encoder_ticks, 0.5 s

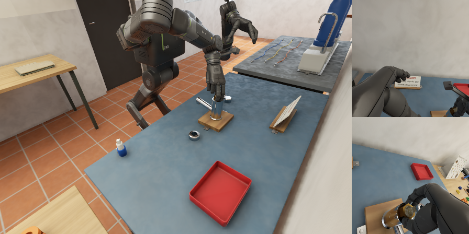R joints 116 19 -124 112 76 -86 139, 453 -129 140, 0 0 -100, 66 -75 0, 26, tips 15 27 124, 24 68 125, 5 68 125, -10 42 56, -22 42 51. L joints 42 32 -8 138 52 -95 76, 422 126 322, 21 -71 -67, -98 -18 -11, 96, tips 15 12 123, 21 -106 124, 4 -106 125, -13 -107 122, -28 -104 102. Torso joints 289. Base. Camera 762 -755 546, -54 59 -60, 77 64 -7
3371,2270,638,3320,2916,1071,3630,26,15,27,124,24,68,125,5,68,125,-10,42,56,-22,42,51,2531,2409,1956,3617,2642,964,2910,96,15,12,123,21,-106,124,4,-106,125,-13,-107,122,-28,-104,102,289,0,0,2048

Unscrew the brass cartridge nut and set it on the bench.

3392,2426,608,3441,2692,1306,3259,11,17,53,115,22,51,120,6,54,120,-10,43,55,-22,42,51,2530,2409,1956,3618,2642,965,2909,96,15,12,123,21,-106,124,4,-106,125,-13,-107,122,-28,-104,102,289,0,0,2048
